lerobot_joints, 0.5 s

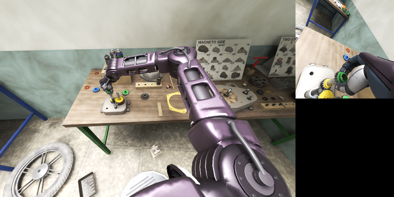R joints 96 30 -107 86 74 -45 34, 602 -49 140, 3 -4 -100, 85 53 0, 24, tips 13 19 105, 20 56 105, 5 56 106, -9 35 47, -18 35 43. Torso joints 663. Base. Head -29 49. Camera 121 -39 562, 58 -31 -75, -48 -88 0
{"j1.pos": 96.1, "j2.pos": 30.2, "j3.pos": -106.8, "j4.pos": 86.5, "j5.pos": 73.6, "j6.pos": -44.8, "j7.pos": 33.7, "grip.pos": 30, "thumb_x.pos": 12.7, "thumb_y.pos": 19.2, "thumb_z.pos": 104.6, "index_x.pos": 20.1, "index_y.pos": 55.7, "index_z.pos": 105.1, "middle_x.pos": 5.2, "middle_y.pos": 56.4, "middle_z.pos": 105.5, "ring_x.pos": -8.7, "ring_y.pos": 35.4, "ring_z.pos": 47.0, "little_x.pos": -18.3, "little_y.pos": 34.9, "little_z.pos": 42.7, "t1.pos": 663.3, "forward.pos": 0.0, "left.pos": 0.0, "turn_left.pos": 0.0, "pan.pos": -28.5, "tilt.pos": 48.7}

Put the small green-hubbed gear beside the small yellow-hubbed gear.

{"j1.pos": 94.7, "j2.pos": 30.3, "j3.pos": -107.1, "j4.pos": 86.5, "j5.pos": 71.7, "j6.pos": -43.7, "j7.pos": 34.5, "grip.pos": 12, "thumb_x.pos": 15.4, "thumb_y.pos": 46.3, "thumb_z.pos": 94.9, "index_x.pos": 18.0, "index_y.pos": 42.0, "index_z.pos": 100.3, "middle_x.pos": 4.1, "middle_y.pos": 42.6, "middle_z.pos": 99.2, "ring_x.pos": -8.9, "ring_y.pos": 35.5, "ring_z.pos": 46.8, "little_x.pos": -18.0, "little_y.pos": 34.9, "little_z.pos": 42.6, "t1.pos": 663.4, "forward.pos": 0.0, "left.pos": -0.1, "turn_left.pos": 0.0, "pan.pos": -28.5, "tilt.pos": 48.7}
